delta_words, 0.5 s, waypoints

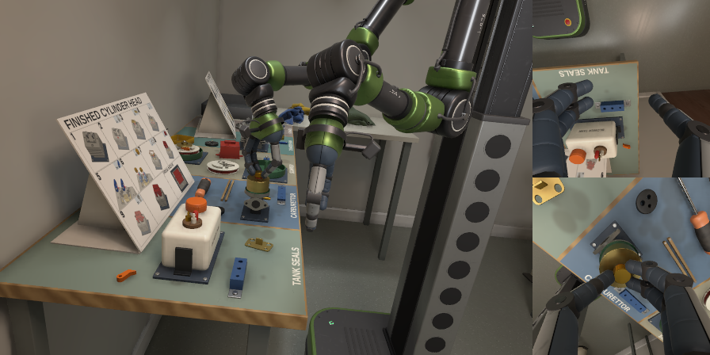R 11 304 886, -6 100 6, -78 -8 62, 11, tips 0 -16 144, 12 13 146, -12 12 146. L 102 250 550, 0 100 0, -22 0 -97, 68, tips 0 43 145, 12 -42 147, -12 -42 147. Base. Camera 426, 3 34 94, 100 -9 0

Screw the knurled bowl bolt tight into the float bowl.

R left 3 near 2 tipnear 1 cw 76 tipright 1 close 11t500512496i500492497m500495498 L left 1 open 1t500500500i500500500m500500500 B500500500
